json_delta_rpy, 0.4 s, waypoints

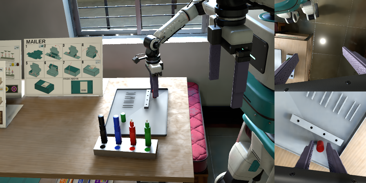R 362 -460 812, -1 0 -100, 7 -100 0, 36. L 310 207 1200, 0 0 -100, 0 100 0, 128. Base. Camera 599 831 1591, -10 -86 -51, -99 16 -7

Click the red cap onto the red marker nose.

{"right": {"position": {"x": -0.2, "y": 0.2, "z": 0.3}, "grip": 0.00}, "left": {"position": {"x": 0.0, "y": -0.1, "z": 0.0}}}
